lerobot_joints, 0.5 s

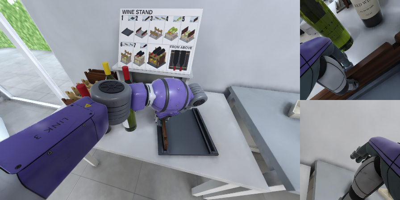R joints 118 102 -56 136 -119 90 -119, 387 -440 395, 32 -22 -92, 76 -52 39, 96, tips 15 -12 123, 21 106 124, 4 106 125, -13 107 122. L joints 106 -12 -100 62 73 -112 160, 482 -67 73, 0 -1 -100, -8 -100 1, 7, tips 16 -35 124, 21 -57 125, 4 -56 125, -12 -55 121. Torso joints 425. Base. Head 0 43. Camera 171 0 512, 73 0 -68, 0 -100 0
{"right_j1.pos": 118.3, "right_j2.pos": 101.9, "right_j3.pos": -55.6, "right_j4.pos": 136.3, "right_j5.pos": -118.7, "right_j6.pos": 90.0, "right_j7.pos": -118.7, "right_grip.pos": 100, "right_thumb_x.pos": 15.0, "right_thumb_y.pos": -12.0, "right_thumb_z.pos": 123.1, "right_index_x.pos": 21.1, "right_index_y.pos": 105.6, "right_index_z.pos": 124.2, "right_middle_x.pos": 4.0, "right_middle_y.pos": 106.3, "right_middle_z.pos": 125.3, "right_ring_x.pos": -12.5, "right_ring_y.pos": 106.7, "right_ring_z.pos": 121.6, "left_j1.pos": 106.4, "left_j2.pos": -12.3, "left_j3.pos": -100.3, "left_j4.pos": 61.6, "left_j5.pos": 72.6, "left_j6.pos": -112.3, "left_j7.pos": 159.6, "left_grip.pos": 7, "left_thumb_x.pos": 15.8, "left_thumb_y.pos": -34.7, "left_thumb_z.pos": 124.4, "left_index_x.pos": 21.5, "left_index_y.pos": -57.0, "left_index_z.pos": 125.1, "left_middle_x.pos": 3.9, "left_middle_y.pos": -55.6, "left_middle_z.pos": 125.4, "left_ring_x.pos": -12.1, "left_ring_y.pos": -55.1, "left_ring_z.pos": 121.0, "t1.pos": 425.3, "forward.pos": 0.0, "left.pos": 0.0, "turn_left.pos": 0.0, "pan.pos": 0.1, "tilt.pos": 43.1}

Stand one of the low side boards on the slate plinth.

{"right_j1.pos": 118.4, "right_j2.pos": 101.8, "right_j3.pos": -55.6, "right_j4.pos": 136.2, "right_j5.pos": -118.7, "right_j6.pos": 90.0, "right_j7.pos": -118.7, "right_grip.pos": 100, "right_thumb_x.pos": 14.9, "right_thumb_y.pos": -12.0, "right_thumb_z.pos": 123.1, "right_index_x.pos": 21.1, "right_index_y.pos": 105.6, "right_index_z.pos": 124.3, "right_middle_x.pos": 3.9, "right_middle_y.pos": 106.3, "right_middle_z.pos": 125.3, "right_ring_x.pos": -12.6, "right_ring_y.pos": 106.7, "right_ring_z.pos": 121.6, "left_j1.pos": 105.3, "left_j2.pos": -12.0, "left_j3.pos": -101.0, "left_j4.pos": 63.1, "left_j5.pos": 71.5, "left_j6.pos": -111.3, "left_j7.pos": 161.6, "left_grip.pos": 0, "left_thumb_x.pos": 16.9, "left_thumb_y.pos": -52.1, "left_thumb_z.pos": 118.4, "left_index_x.pos": 20.2, "left_index_y.pos": -47.6, "left_index_z.pos": 121.6, "left_middle_x.pos": 4.6, "left_middle_y.pos": -48.9, "left_middle_z.pos": 122.7, "left_ring_x.pos": -12.8, "left_ring_y.pos": -53.9, "left_ring_z.pos": 120.1, "t1.pos": 425.0, "forward.pos": -0.1, "left.pos": 0.1, "turn_left.pos": 0.0, "pan.pos": 0.1, "tilt.pos": 43.0}
